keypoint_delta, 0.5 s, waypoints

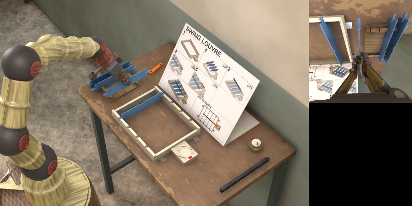R -175 1451 1446, 34 90 27, -59 -2 80, 2. Base. Camera 1551, -3 74 67, 100 4 0

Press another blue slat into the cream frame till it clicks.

R585507382502500499507502492 B500500500
